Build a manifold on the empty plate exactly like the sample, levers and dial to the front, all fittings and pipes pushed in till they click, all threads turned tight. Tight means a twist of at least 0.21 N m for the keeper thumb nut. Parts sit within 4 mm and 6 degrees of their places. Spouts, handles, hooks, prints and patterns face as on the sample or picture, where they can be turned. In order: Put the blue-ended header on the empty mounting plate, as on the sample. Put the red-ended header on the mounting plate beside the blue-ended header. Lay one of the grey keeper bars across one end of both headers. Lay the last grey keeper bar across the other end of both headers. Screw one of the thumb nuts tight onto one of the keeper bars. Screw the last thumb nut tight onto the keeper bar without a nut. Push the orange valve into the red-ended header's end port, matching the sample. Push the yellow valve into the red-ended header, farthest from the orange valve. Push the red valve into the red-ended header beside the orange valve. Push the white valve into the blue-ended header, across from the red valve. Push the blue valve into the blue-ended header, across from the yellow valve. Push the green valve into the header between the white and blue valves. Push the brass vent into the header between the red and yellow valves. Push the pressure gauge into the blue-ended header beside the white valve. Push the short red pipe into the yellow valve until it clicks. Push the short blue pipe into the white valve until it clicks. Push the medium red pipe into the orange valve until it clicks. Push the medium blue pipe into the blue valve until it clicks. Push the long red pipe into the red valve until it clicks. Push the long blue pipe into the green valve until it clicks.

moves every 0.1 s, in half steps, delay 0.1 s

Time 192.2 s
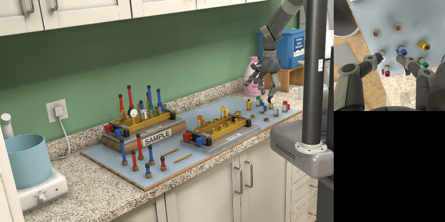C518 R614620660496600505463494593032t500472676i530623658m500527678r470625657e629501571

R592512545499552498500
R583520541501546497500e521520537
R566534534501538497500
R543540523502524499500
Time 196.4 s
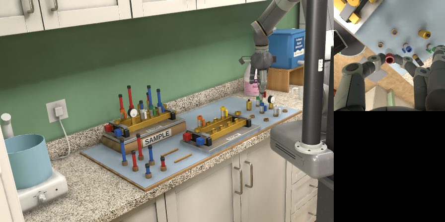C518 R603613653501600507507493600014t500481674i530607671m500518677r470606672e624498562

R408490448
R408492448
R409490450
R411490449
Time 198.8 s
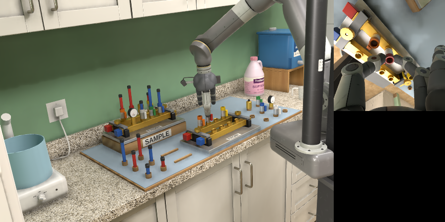C518 R536623615503600505507494600014t500481674i530607671m500518677r470606672e603502564

R504526498
R504528498
R504532496
R506530495
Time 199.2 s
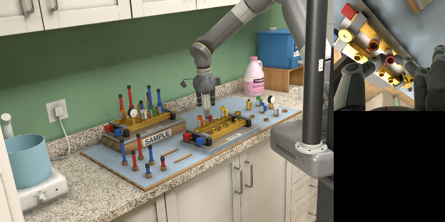C518 R535624615503600506507494600014t500482674i530607671m500519677r470606672e603503564

hold
hold
hold
R504512498500500500500
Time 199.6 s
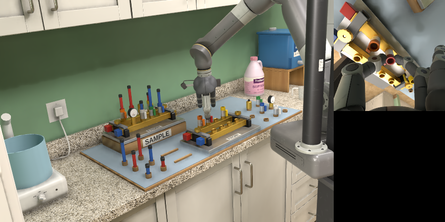C518 R535626614503600506507493600014t500483673i530607671m500520677r470606672e602503564

R504506498502500499500
R502498499504500498500
R502492499504500498500
R502492499504500498500
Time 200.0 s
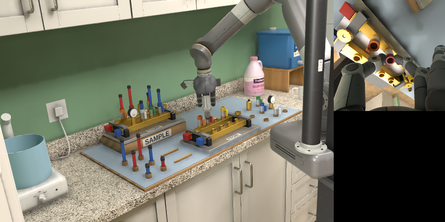C518 R535625614503600508507492599014t500482674i530607671m500519677r470606672e603503563

hold
hold
Rt500522490m500464482r500501499
Rt500508497m500487495r500501500
Rt500499500m500501500r500501500
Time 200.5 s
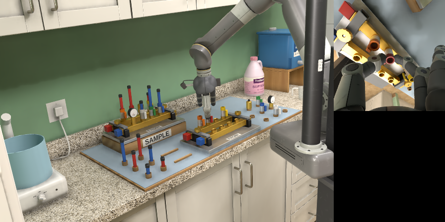C518 R535625614504599509507490599014t500482674i530607671m500519677r470605672e603502563

Rt500498500m500502500
Rt500497500m500503500
Rt500497499m500503499
Rt500497499
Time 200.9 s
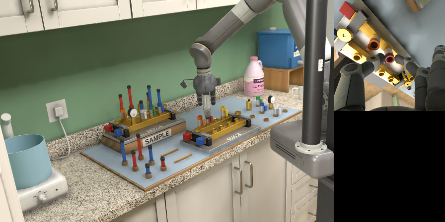C518 R535624614504599510507490599022t500478674i530607671m500523678r470605672e603502562

Rt500497500i500502499m500502500r500503498
Rt500496501i500508494m500502500r500508494
R500488500i500507495m500502501r500514490
R503472501500502500500t500497502i500509493r500511492
R517452507500506500500t500497501i500509492r500509493
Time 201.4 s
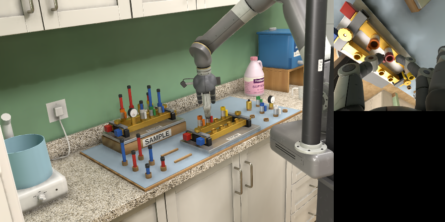C518 R535622614504599510507490599028t500474675i530614666m500525678r470612668e603502562

R536442518498512501500i500509493r500505496
R564464533498522501500i500507494r500505496
R586494546498530501500
R596512552498534501500i500502498r500505496
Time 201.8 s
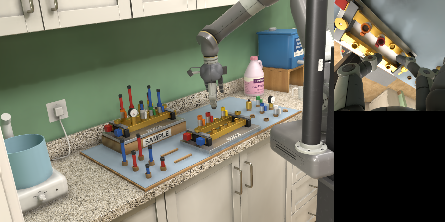C518 R546614619504600509520491598031t500472676i530623658m500526678r470617664e609499557

R598514551498534501500r500505496
R597512550500534500500r500505496
R597512550500532500500r500505496
R597512550500532500500
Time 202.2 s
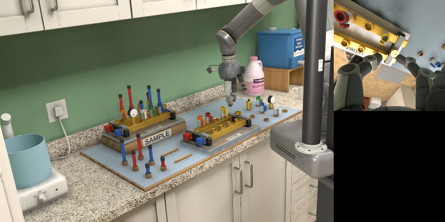C518 R567616631505600507544492589031t500471676i530624657m500526678r470622659e615498557

R598512551500534500500
R598512551498534501500
R597512550498534501500r500502498
R597512550500534500500
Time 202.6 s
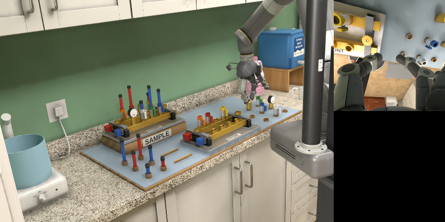C518 R589619642505600504566494575031t500471676i530624657m500526678r470623659e618498561

R595514550501532502500e522508529
R595512550501532502500r500503497e523510533
R597514550500532500500
R583526543502528499500
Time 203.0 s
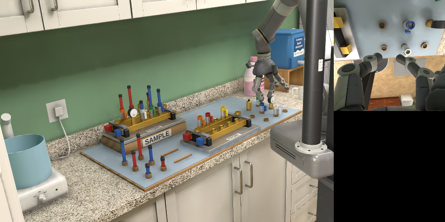C518 R610622652504600502583495556031t500471676i530624657m500526678r470623659e623500567

R564538533502522499500
R537538519502514499500
R514532506
R502518499
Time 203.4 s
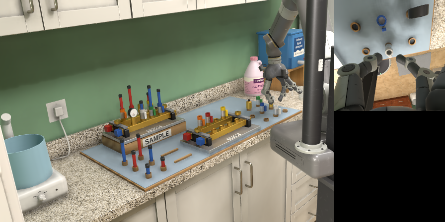C518 R622629659505600502590495544031t500471676i530624657m500526678r470623659e625504576

hold
hold
R498512501
R497526504
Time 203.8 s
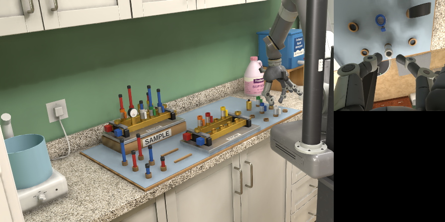C518 R622631658505600502590494544031t500471676i530624657m500526678r470622659e625504577

R499532503
R500528500
R499516498
hold
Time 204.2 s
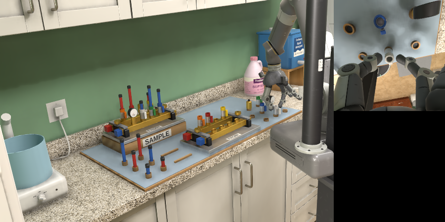C518 R622637659505600502590494544031t500471676i530624657m500526678r470622659e624506580

R500500500
hold
Rt500504500m500496500r500502498
Rt500512500m500488500
hold
Rt500504499i500499501m500494498
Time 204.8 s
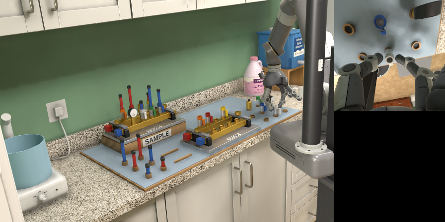C518 R622637659505600502590494544024t500475676i530624657m500522678r470622660e624506580

Rt500512495i500495505m500479490r500500499
Rt500523489i500493506m500463479r500497503
Rt500529485i500493506m500457474r500494505
Rt500530485i500492506m500457474r500493505
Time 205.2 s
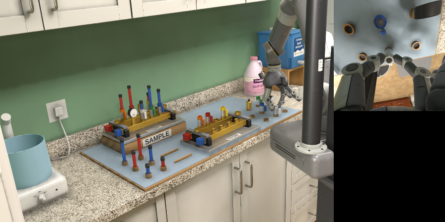C518 R622638659505600502590494544015t500479675i530621660m500517677r470618662e624506580

R500496500i500492506m500456473r500493505
R500486500t500530485i500492506r500494504
R499470498i500492505r500493504
R492444493i500492505r500493504
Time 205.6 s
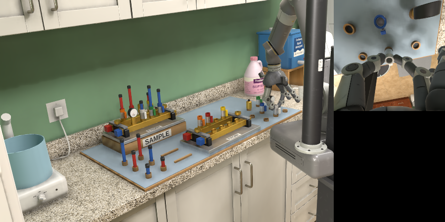C518 R622636659505600502590494544014t500480675i530612668m500517677r470611668e624506580

R478426484r500493504
R454434463i500494503r500493504
R432454445
R420472435i500496502r500495502
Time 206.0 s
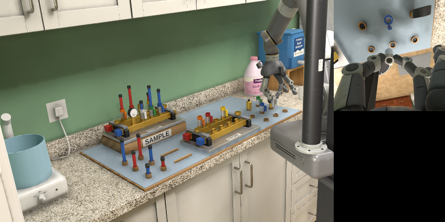C518 R617623655505600503590494544014t500480675i530603672m500517677r470603673e623501570

R416482432499500498500i500495502
R416486431r500497501
R416488431i500496502r500497501
R416488431500500500500
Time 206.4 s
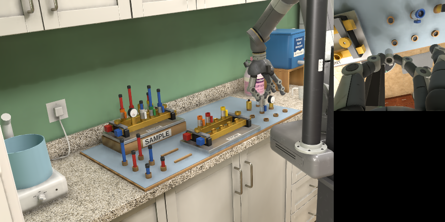C518 R598618640506600503590493544014t500480675i530597675m500517677r470597675e621497558

R416486432
R416486432
R416488432499500498500
R416488431
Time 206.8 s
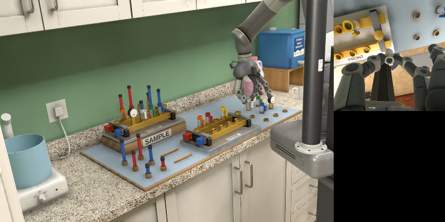C518 R582616627506600504590493544014t500480675i530595676m500517677r470595676e619495550

R416486431
R416486432
R418490436500500500500
R428510442
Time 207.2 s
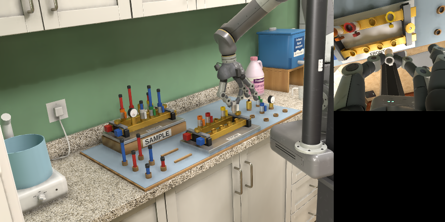C518 R563613612508600504590491543014t500480675i530595676m500517677r470595676e617495547

R442528453
R467534474
R488530490
R500516500
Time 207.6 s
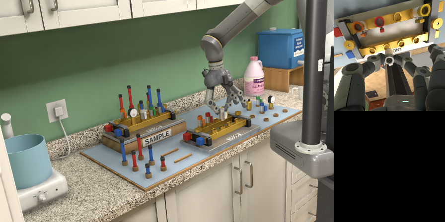C518 R548617600508600504590491543014t500480675i530595676m500517677r470595676e612496549

R503506501
hold
hold
R503502501494502501500
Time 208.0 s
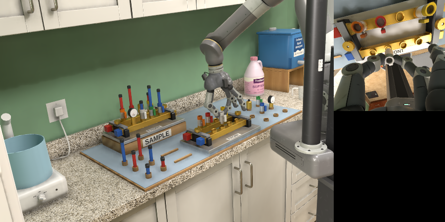C518 R548620600508600504590491543014t500480675i530595676m500517677r470595676e611497550

R504508503488504504500
R503512505
R501514502
R499516498498500501500
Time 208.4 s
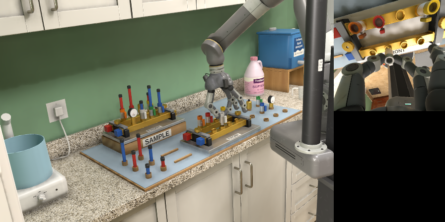C518 R549621600506600499591495542014t500480675i530595676m500517677r470595676e610497552

R499518498
R500520500500500500500
R501524497
R502526495
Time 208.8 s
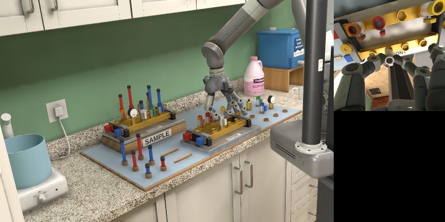C518 R549624600506600498591496542014t500480675i530595676m500518677r470595676e609498554

R504528494
R503524496
hold
hold
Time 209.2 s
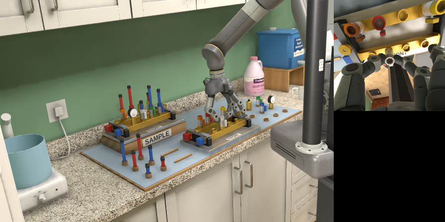C518 R548626600505600499591496542013t500481674i530595676m500518676r470595676e608498554

R501514497501500497500
R501506497500500496500
R501498497501500493500
R500492500
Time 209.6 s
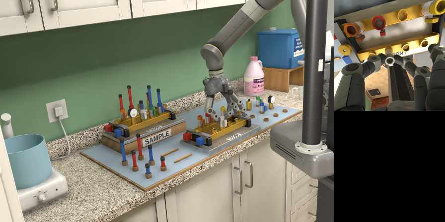C518 R548625600507600499590494542014t500481674i530595676m500518677r470595676e608498554

R500492500501500497500
hold
hold
Rt500515494m500475489
Rt500499500m500499500
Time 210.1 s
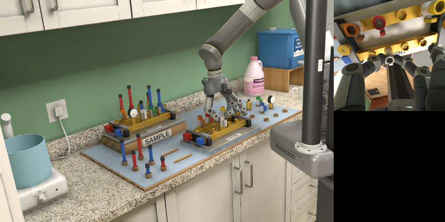C518 R548625600510600500590491542014t500481674i530595676m500518677r470595676e608498554

Rt500499500m500501500
Rt500498500m500502500
Rt500497499m500503499
Rt500495500i500508496m500505500r500508496
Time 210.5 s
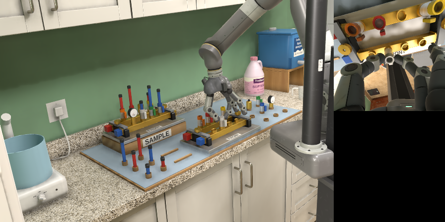C518 R548624600509600500590492542020t500478675i530595676m500521678r470595676e608498554

Rt500494500i500517491m500505500r500519490
Rt500496501i500517490r500520488
Rt500497501i500514490r500518488
Rr500512491
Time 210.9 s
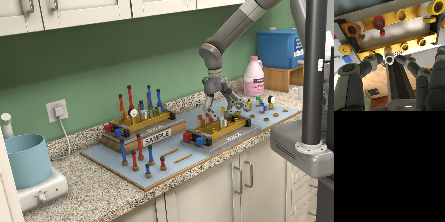C518 R548624600509600500590491542030t500473675i530612668m500526678r470613666e608498554

R500494500i500508494r500508493
R500482500r500504496
R505462506500502500500i500507494
R516444519500504500500i500505496
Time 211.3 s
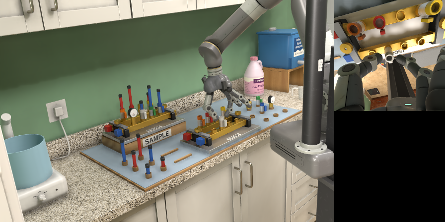C518 R548622600510600500590491542031t500472676i530617664m500526678r470623658e608498553

R534452541500508500500i500505496r500501499
R553480565501512502500i500505496
R566504581501516502500i500505496
R569512584500516500500i500504496
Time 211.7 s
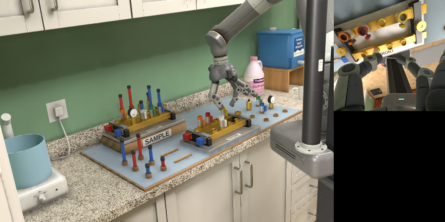C518 R557614611508600500593492535031t500472676i530621660m500526678r470624657e613496551

R569512584500516500500
R568512585501516502500i500504496
R568512585503516501500i500503497
R567512583503516501500
